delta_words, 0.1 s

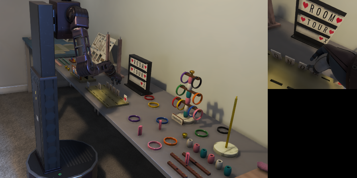R -91 658 1859, -14 94 31, 90 0 43, 7, tips 12 25 105, 13 53 105, 6 36 62, -8 34 55, -18 33 50. Base. Camera 738, 2 35 94, 100 -6 0

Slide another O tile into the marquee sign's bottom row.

R down 2 open 1t500499500i500500500m500500500r500500500l500500500 B500500500
